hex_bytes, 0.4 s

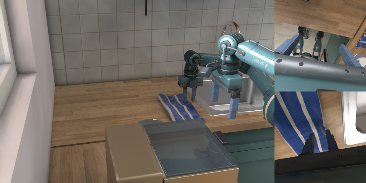R 250 636 1315, 0 100 0, 99 0 17, 30. L 278 449 872, 0 100 0, -21 0 98, 110. Camera 687, 0 41 91, 100 0 0

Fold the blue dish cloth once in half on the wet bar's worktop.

7DC7EE7B17FF8008395D7800800800800800800000
